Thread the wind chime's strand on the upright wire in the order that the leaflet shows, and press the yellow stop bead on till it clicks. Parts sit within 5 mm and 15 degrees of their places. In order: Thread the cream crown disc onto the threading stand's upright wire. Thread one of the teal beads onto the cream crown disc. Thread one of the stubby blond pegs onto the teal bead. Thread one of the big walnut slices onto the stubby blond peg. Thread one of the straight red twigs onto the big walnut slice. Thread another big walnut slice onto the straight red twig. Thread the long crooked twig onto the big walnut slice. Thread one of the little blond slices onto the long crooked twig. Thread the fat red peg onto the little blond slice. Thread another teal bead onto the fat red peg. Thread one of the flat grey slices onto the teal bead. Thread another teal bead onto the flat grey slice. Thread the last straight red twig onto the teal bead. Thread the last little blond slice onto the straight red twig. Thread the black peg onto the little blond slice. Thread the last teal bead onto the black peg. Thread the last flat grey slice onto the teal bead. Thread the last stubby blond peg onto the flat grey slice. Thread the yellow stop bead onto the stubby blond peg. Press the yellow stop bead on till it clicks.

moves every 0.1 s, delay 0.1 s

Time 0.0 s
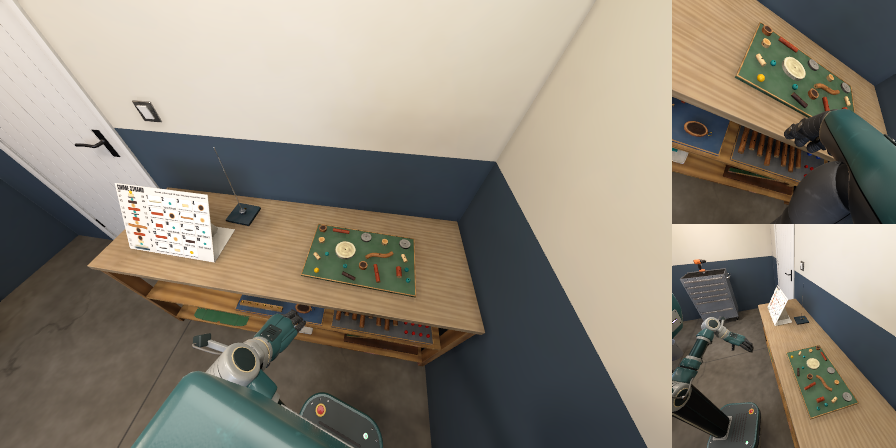C549 R464661291500600500540500592096t515488623i521606624m504606625r487607622l472604602e518637218 E524549

hold
Rm500498500
Ri498500500m500481499r500489501l500498501
Ri496500500m500456485r500458494l502476507
Ri495500500m502445462r502437467l506446496
Rm502459456r503450448l507439468
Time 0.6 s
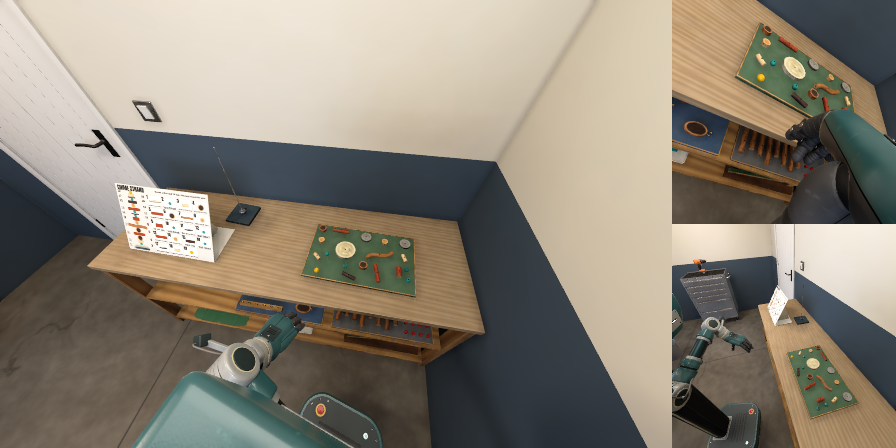C549 R464661291500600500540500592086t515488623i518605624m504572617r487576620l473589608e518637218 E524549

Ri498500500m502483469l505462455
Rl501489465
Rm500499494l500500486
Rm500500496r500500495l501500495
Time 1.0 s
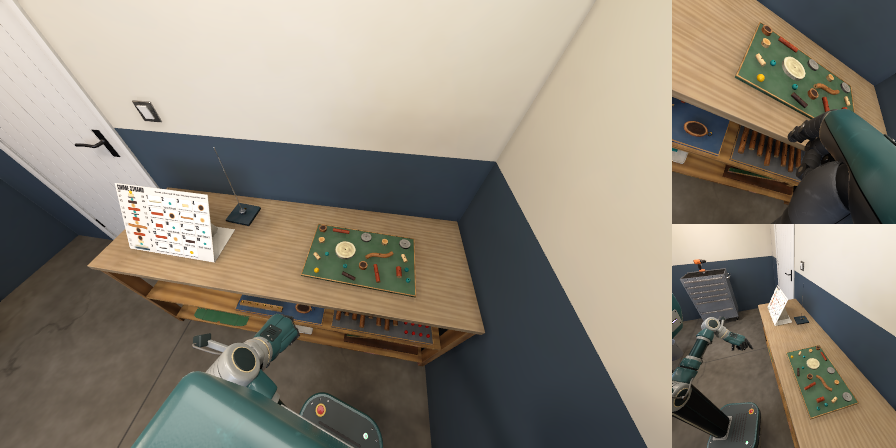C549 R464661291500600500540500592072t515488623i515605624m506544578r490540571l478538564e518637218 E524549

Rl501501496 B501502501
Rr500501497l500501497 B503508505
B507517510
B510526516
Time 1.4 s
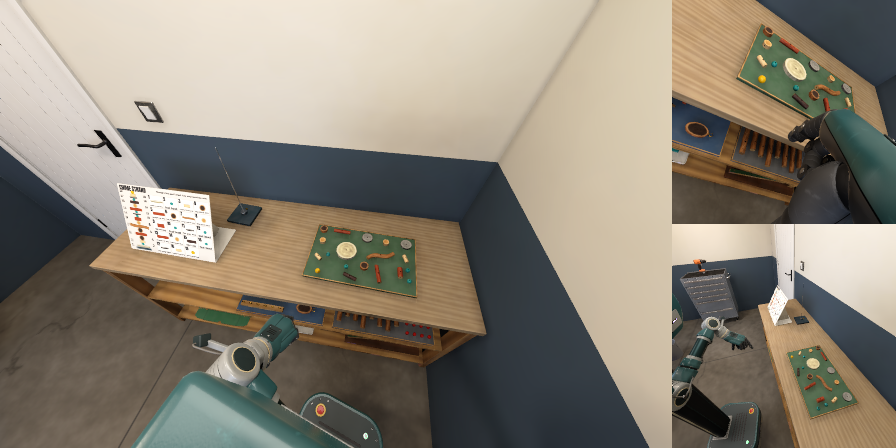C549 R464661291500600500540500592072t515488623i515605624m506544575r490540566l479539560e517637219 E524549

B513535520
B516542525
B518549529
B520554533
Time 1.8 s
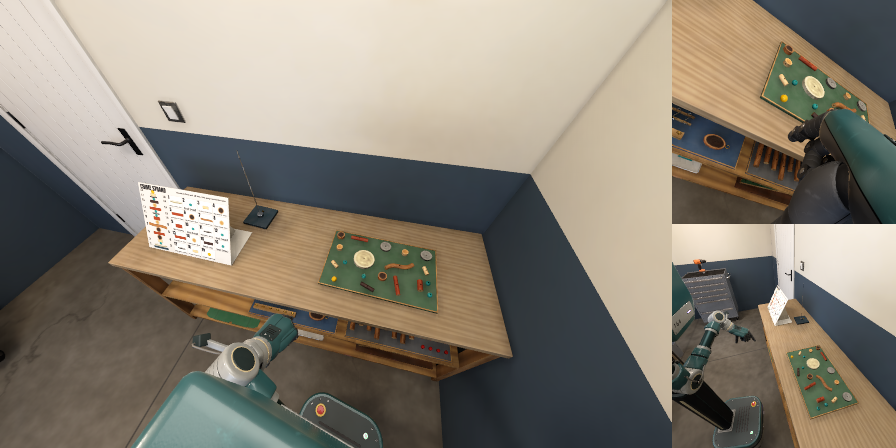C549 R464661291500600500540500592072t515488623i515605624m506544575r490541566l479539559e519637217 E524549

B521559535
B523562537
B523564538
B524565539
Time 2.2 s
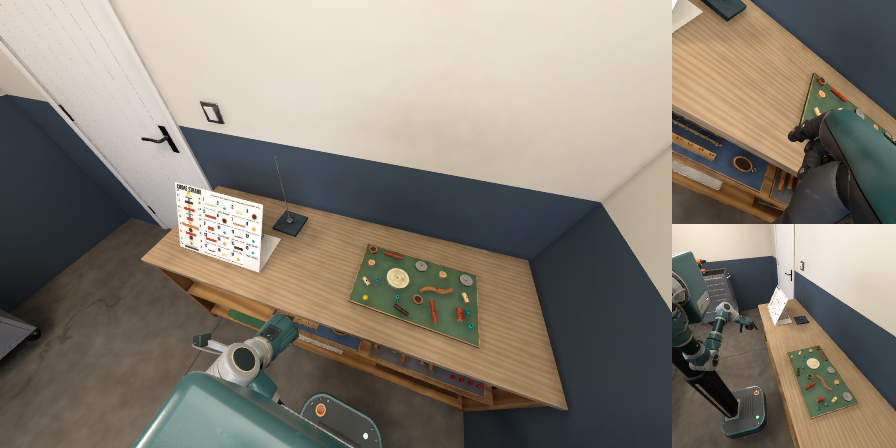C549 R464661291500600500540500592072t515488623i515605624m506544575r490541566l479539559e520637216 E524549

B523566539
B523565539
B522562537
B522558535
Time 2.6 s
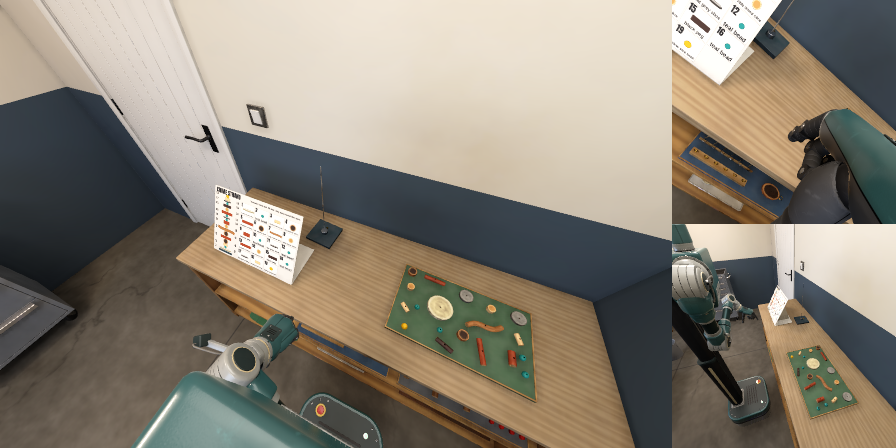C549 R464662291500600500540500592072t515488623i515605624m506544575r490541566l479539559e520637215 E524549

B520553532
B518547529
B515541524
B512533520
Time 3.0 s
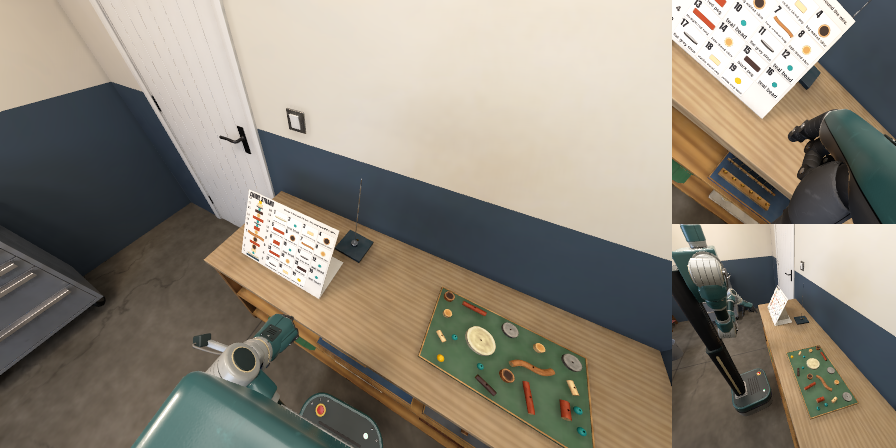C549 R464662291500600500540500592072t515488623i515605624m506544575r490541566l479539559e520637216 E524549

B509525515
B507516510
B504508505
hold
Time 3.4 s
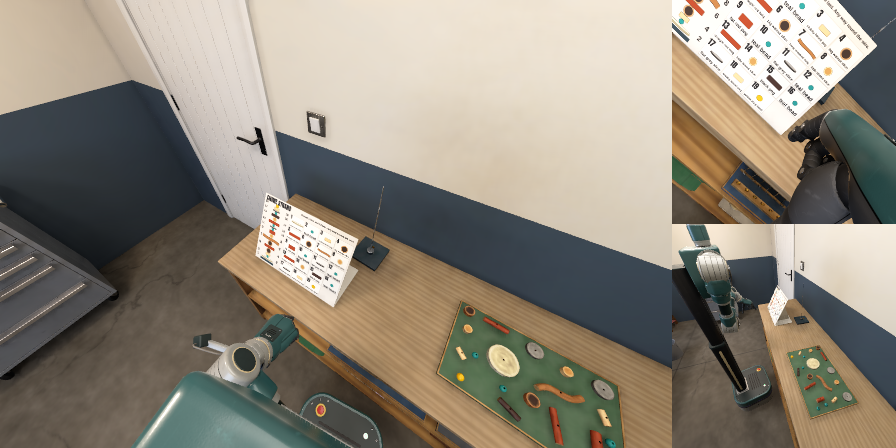C549 R465662290500600500540500592072t515488623i515605624m506544575r490541566l479539559e519637217 E524549

hold
hold
hold
hold
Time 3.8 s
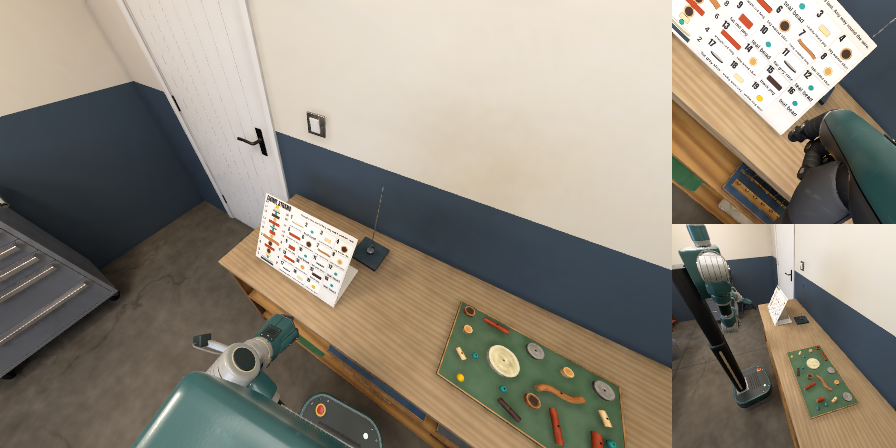C549 R464661291500600500540500592072t515488623i515605624m506544575r490541566l479539559e517637219 E524549

hold
hold
hold
E495501
E476503
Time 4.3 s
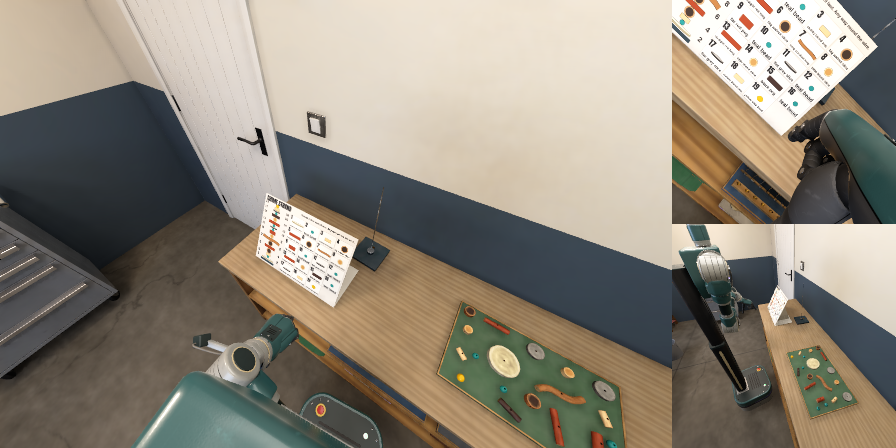C549 R464661291500600500540500592072t515488623i515605624m506544575r490541566l479539559e518637218 E524549

E444506
E409510
E380514
E365516
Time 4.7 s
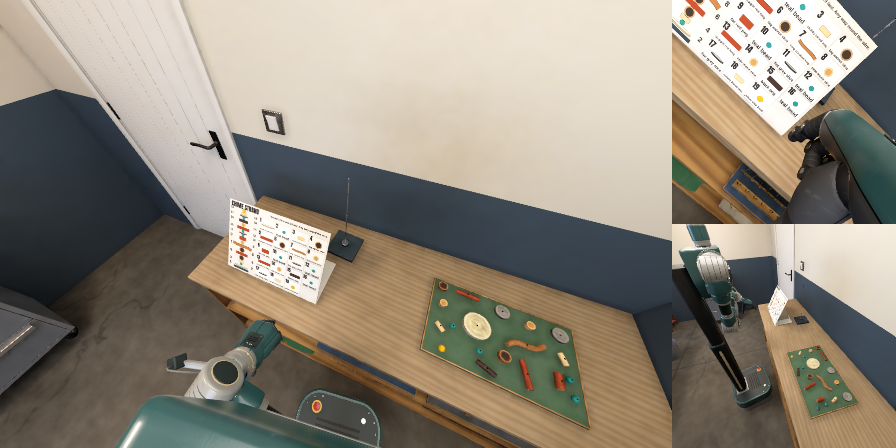C550 R451661281500600500518500598072t515488623i515605624m506544575r490541566l479539559e520637223 E510550

E365515
E382513
E413510
hold
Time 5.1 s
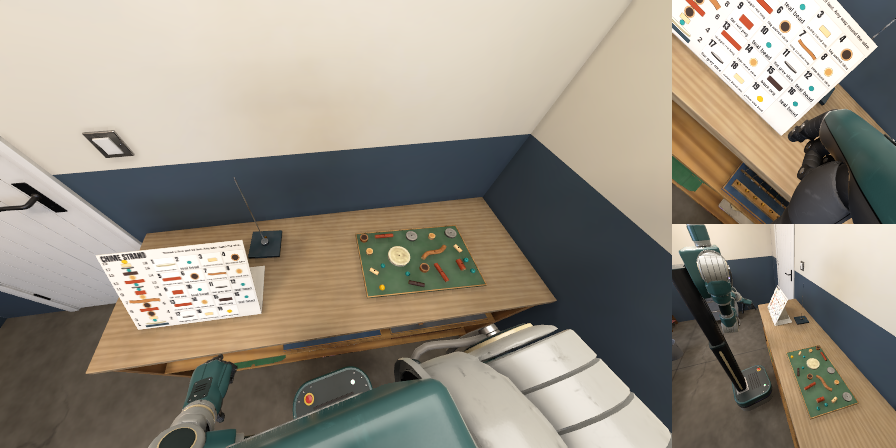C554 R432660250500600500465500594072t515488623i515605624m506544575r490541566l479539559e521635235 E479554

hold
hold
hold
hold
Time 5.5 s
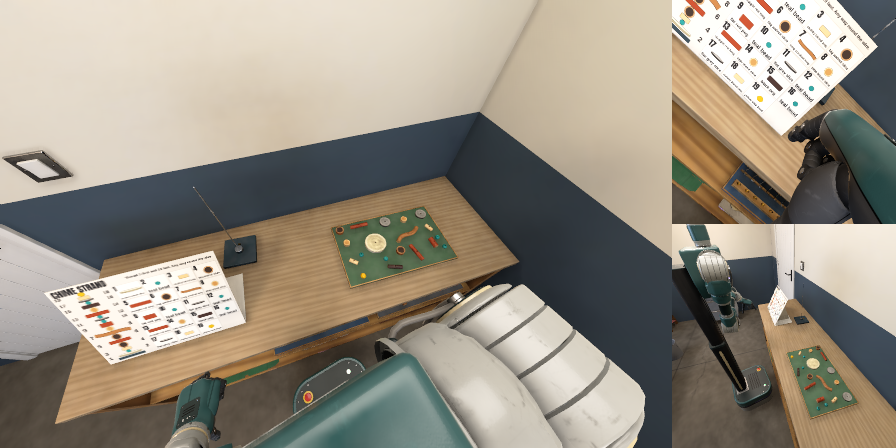C555 R431660241500600500454500589072t515488623i515605624m506544575r490541566l479539559e521635237 E472555

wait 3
R500501502500501501500
R499502507501503503500
R498503514501505506500
R498503520502508509500e510502501
R498504527502510511500e513502501
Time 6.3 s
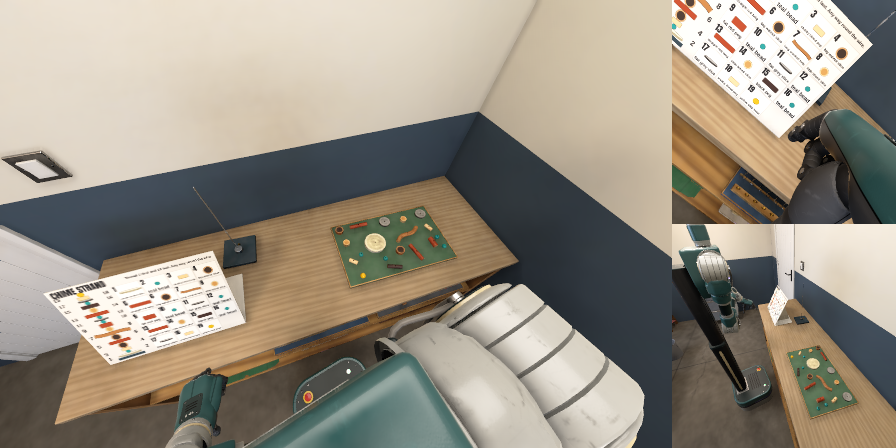C555 R430660244496600501457497590072t515488623i515605624m506544575r490541566l479539559e522636238 E472555

R499505533503512514500e516502502
R500504541504513517500e519503505
R502503547506513519500e522503505
R505500552507513521500e525503506
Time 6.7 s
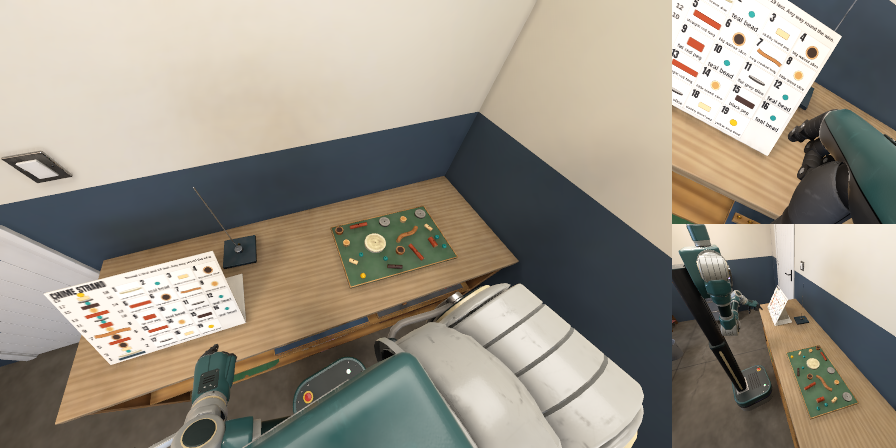C555 R429662258478597507474487596072t515488623i515606624m506544575r490541566l479539559e528637239 E472555

R509498556508513523500e528502507
R513494559509512525500e530501508
R517490560510509526500e533500508
R521486560511506527500e535498508
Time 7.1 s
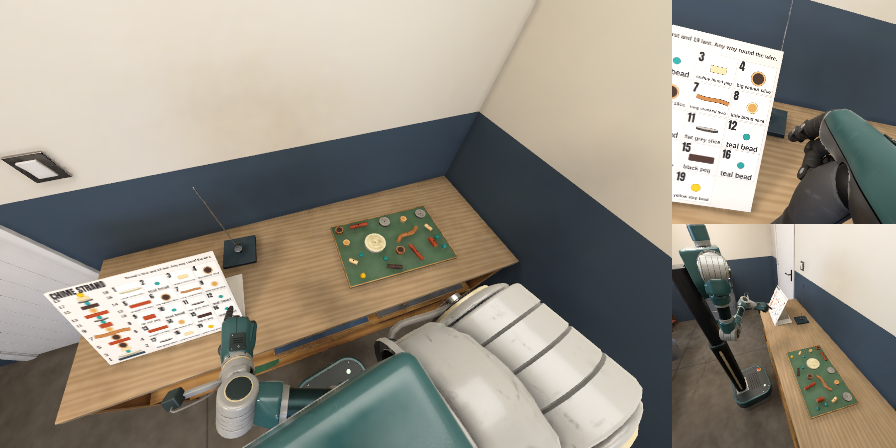C555 R431660281452584523497472596072t515488623i515606624m506544575r490541566l479539559e538637242 E472555

R526483557511502526500e537496509
R529480553511498524500e538494510
R531479547511493522500e539493511
R532478540509489519500e539491512
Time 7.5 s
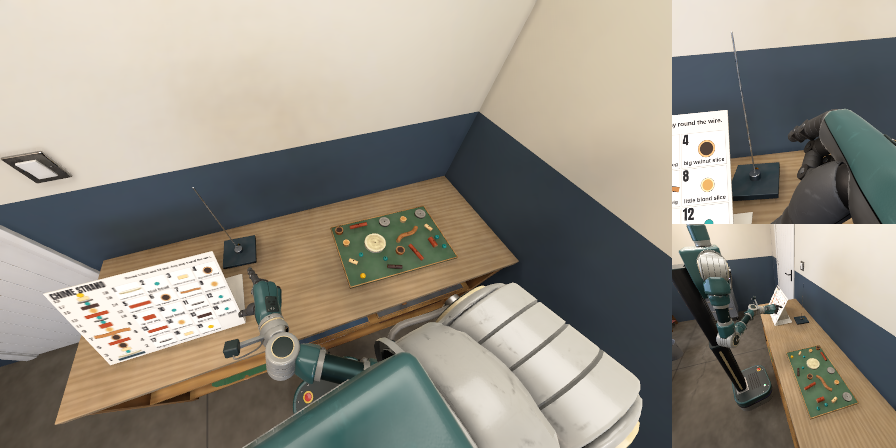C555 R440652305427558536513460591072t515488623i515606624m506544575r490541566l479539559e553636246 E472555

R533480532506485515500e540488512
R534483526504482510500e539485513
R535490520500480505500e539483514
R537495516496480499500e539481515
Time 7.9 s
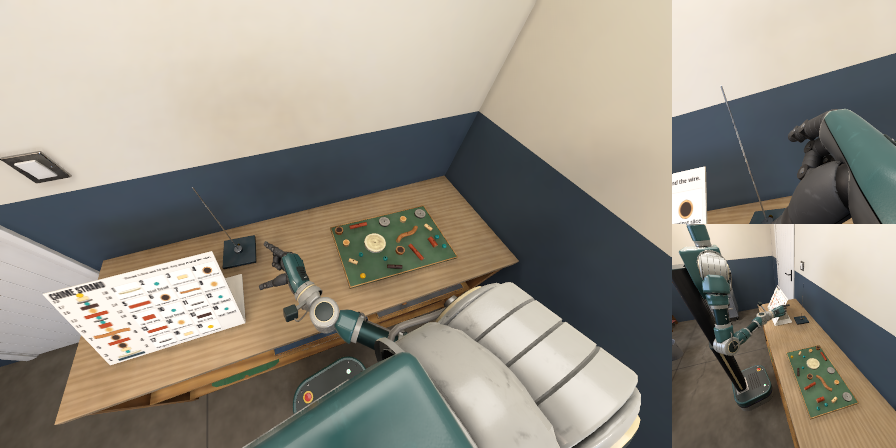C555 R453643319410537524504454588072t515488623i515606624m506544575r490541566l479539559e569631250 E472555

R541500514493481493500e538478516
R545503514490483487500e537476516
R548506515487487482500e535474517
R553509519484492478500e532473517
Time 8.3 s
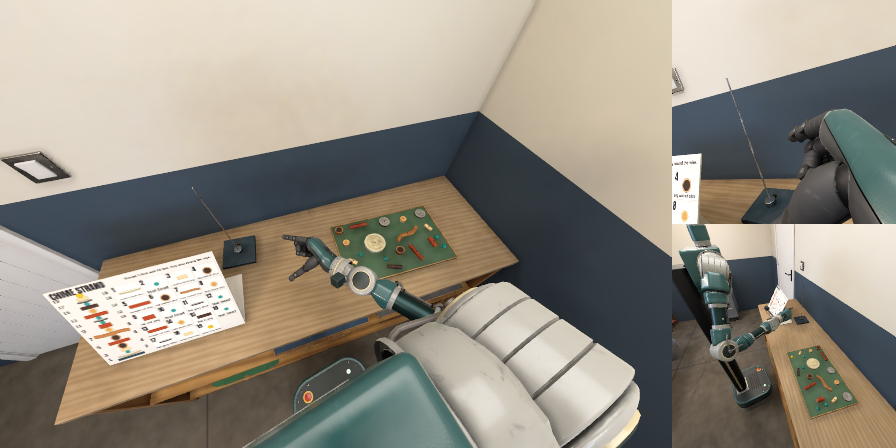C555 R470643324411545496476462589072t515488623i515606624m506544575r490541566l479539559e584623256 E472555

R557508522484498476500e530471518
R561505525485504474500e528471517
R563501527486509473500e525471517
R564495529488514473500e522471517
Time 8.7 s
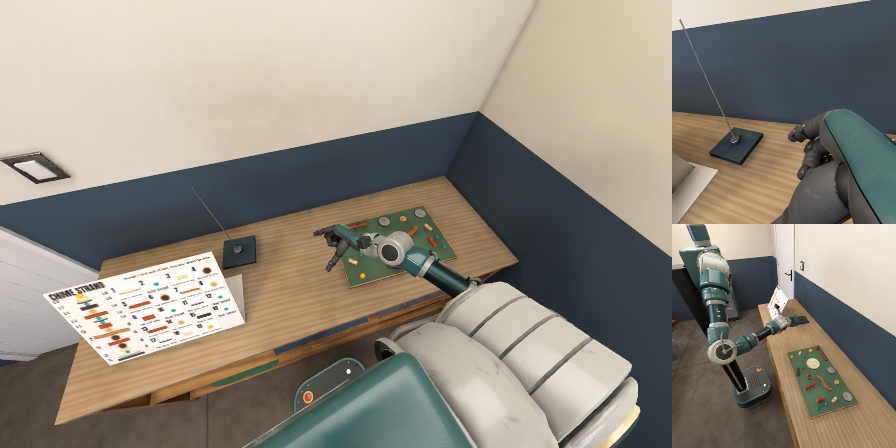C555 R494647333430569480465492593072t515488623i515606624m506544575r490541566l479539559e596612263 E472555

R563489530490518474500e519472516
R561482530493521476500e517472515
R557477529496523479500e515473515
R553473527500524481500e513475513
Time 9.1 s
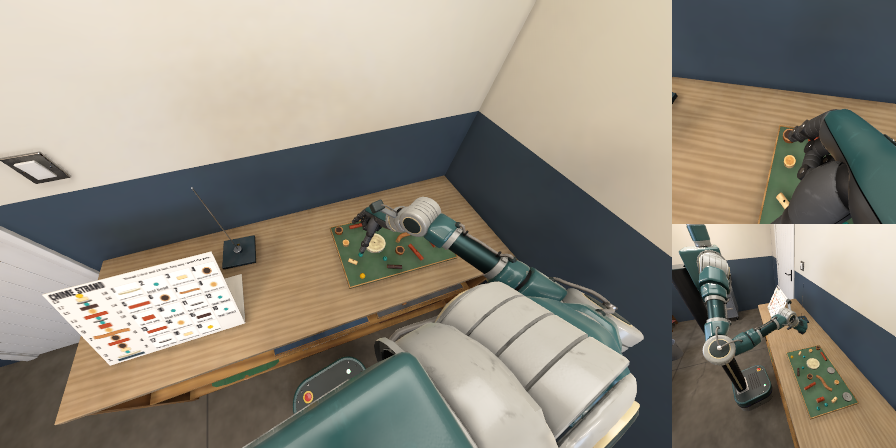C555 R521644345453586482490515598072t515488623i515606624m506544575r490541566l479539559e604601269 E472555

R548471524502523484500e510478512
R542469521503522487500e508479511
R536470517504520489500e507482509
R530472514505518491500e505484509
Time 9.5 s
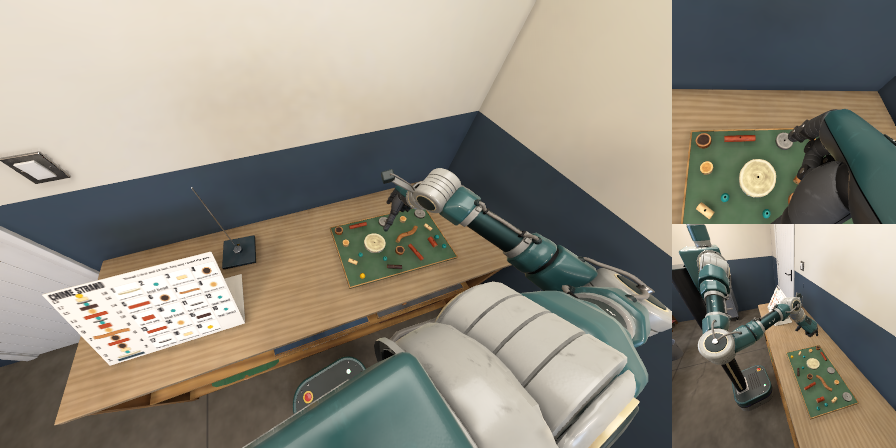C555 R542632356470595496526512596072t515488623i515606624m506544575r490541566l479539559e608591274 E472555

R523476510505515493500e504488506
R517480507504511495500e503489505
R512486504503508496500
R507491502502505497500
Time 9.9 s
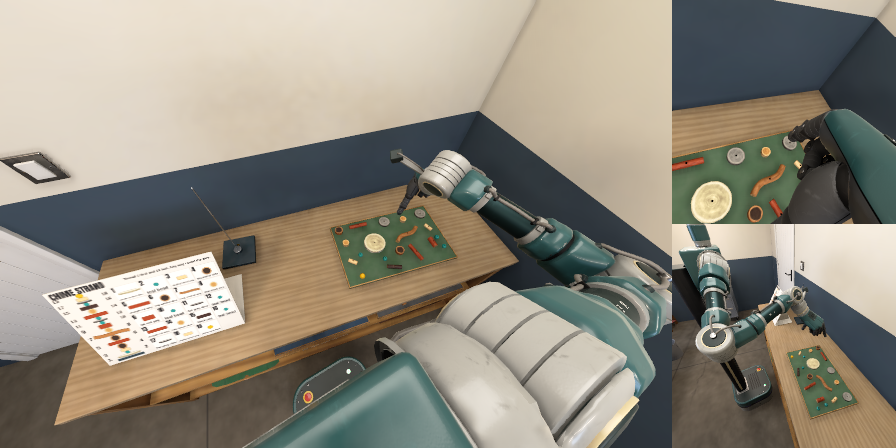C555 R553622362479598508547502588072t515488623i515606624m506544575r490541566l479539559e610586277 E472555

hold
hold
hold
R499500499
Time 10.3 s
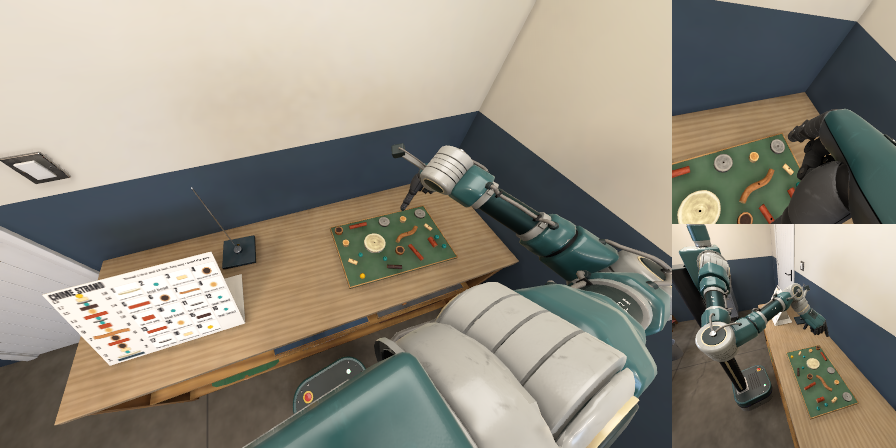C555 R555620363482598511551500586072t515488623i515606624m506544575r490541566l479539559e610585277 E472555

hold
R499500498
hold
R499499498
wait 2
R499501499
R499505499e500506499
R499511499e500513499
R499518498e500519499
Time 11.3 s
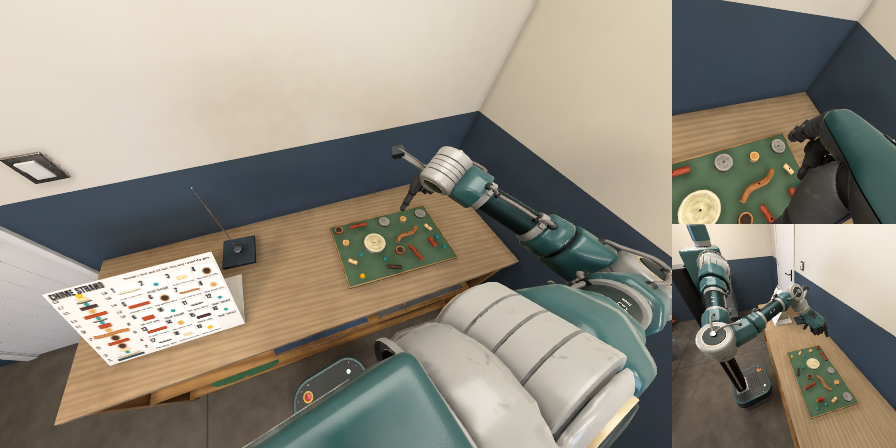C555 R555620363482598511551500586072t515488623i515606624m506544575r490541566l479539559e610585277 E472555

R499523499e500523498
R499527499e500524498
R499524499e500524498
R499522498e500523498
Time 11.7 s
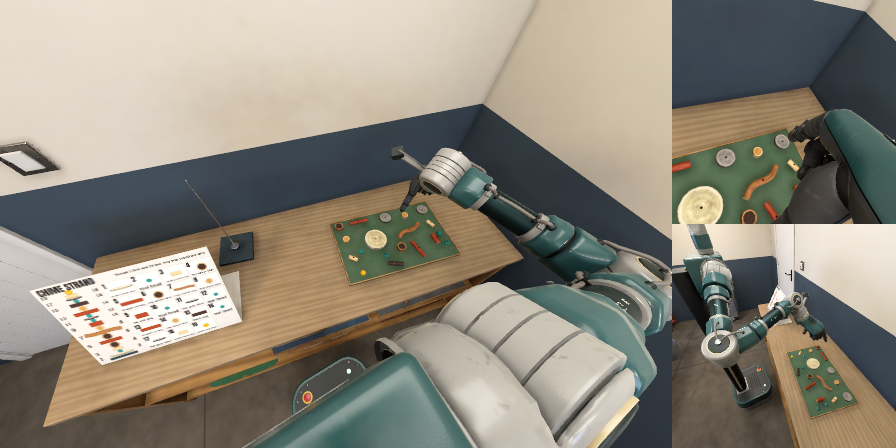C555 R555621363482598511551500586072t515488623i515606624m506544575r490541566l479539559e610585277 E472555

R499520498e500522498
R499520499e500521499
R499520499e500521499
R499519499e500521499
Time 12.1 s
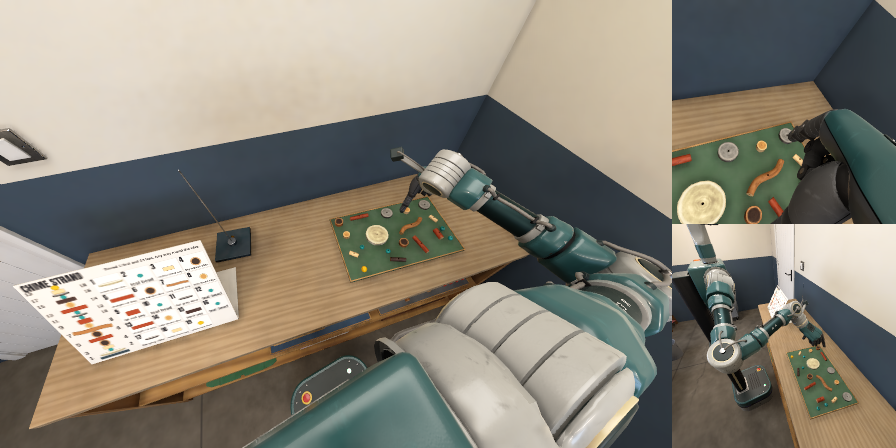C555 R555622363482598511551500586072t515488623i515606624m506544575r490541566l479539559e610585277 E472555

R500519499e500522498
R500519499e500522499
R499521499e500523499
R499521498e500522499
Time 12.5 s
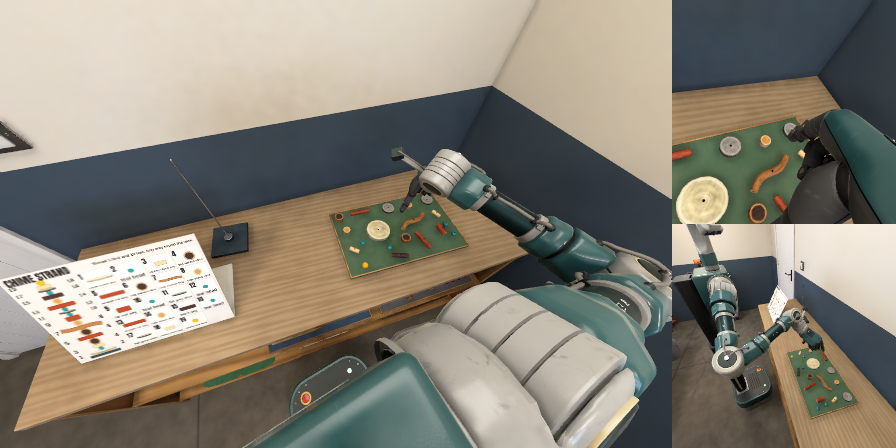C555 R555622363482598511551500586072t515488623i515606624m506544575r490541566l479539559e610585277 E472555

R499520499e500522499
R499520499e500522499
R499517499e500521500
R500512499e501518500
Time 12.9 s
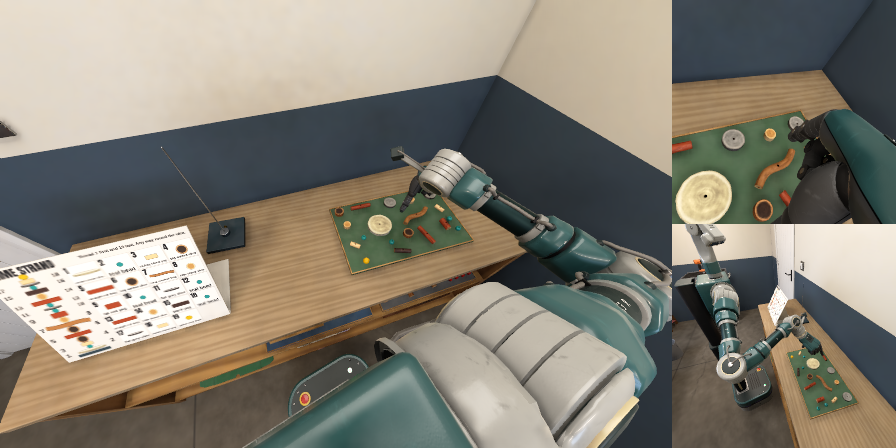C555 R555622363482598511551500586072t515488623i515606624m506544575r490541566l479539559e610585277 E472555

hold
hold
R499499499500500500500
hold
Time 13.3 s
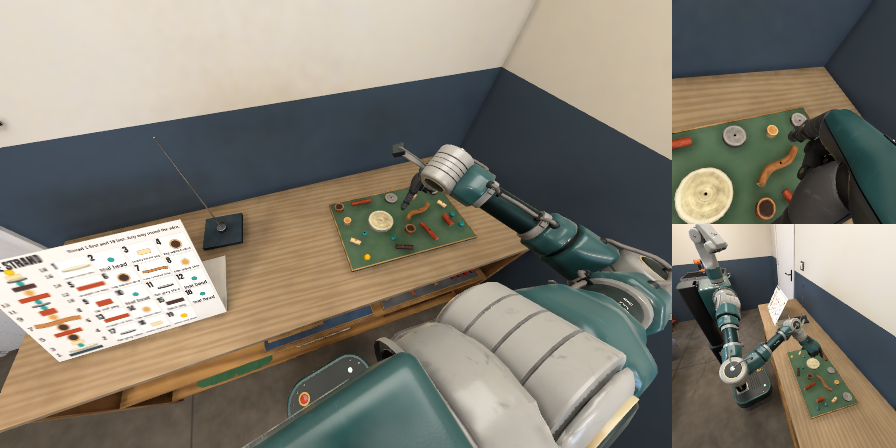C555 R555619363482598511551500586072t515488623i515606624m506544575r490541566l479539559e610584278 E472555

R499500499
R498502499
R494512502501497502500
R490525505502493504500
